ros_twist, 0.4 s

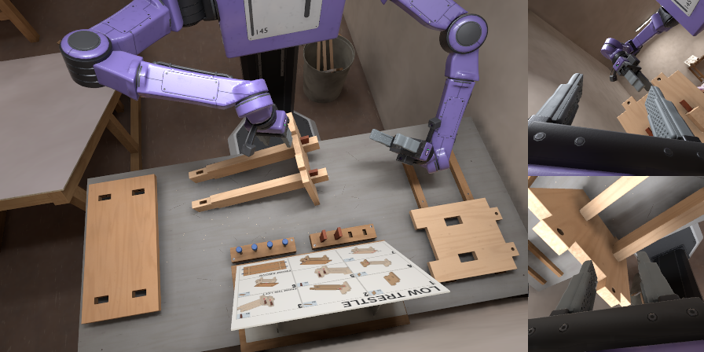R 401 -77 262, 0 27 -96, -42 -87 -25, 52. L 455 208 258, -22 -81 54, -65 -29 -70, 80. Base. Camera 819 -171 1031, -39 4 -92, 20 98 -4

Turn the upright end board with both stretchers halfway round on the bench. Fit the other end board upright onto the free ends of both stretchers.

right_twist: {linear: {x: 0.023, y: 0.063, z: 0.022}, angular: {x: -0.07, y: -0.18, z: 0.61}}
right_gripper: {position: 0.052}
left_twist: {linear: {x: 0.032, y: 0.067, z: -0.008}, angular: {x: -0.26, y: 0.66, z: 0.11}}
left_gripper: {position: 0.080}
cmd_vel: {linear: {x: 0.000, y: 0.000}, angular: {z: 0.000}}
